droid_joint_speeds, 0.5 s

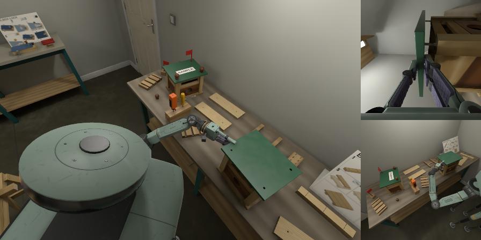R joints -32 60 69 118 -135 -49 -39, 515 -373 228, -47 -88 6, -4 -5 -100, 14. Torso joints 614. Base. Camera 4 -222 957, 63 15 -76, 23 -97 0

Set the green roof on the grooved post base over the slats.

[-0.01, -0.02, 0.01, 0.00, 0.01, -0.01, 0.01, 1.00, 0.000, 0.000, 0.000, 0.000]
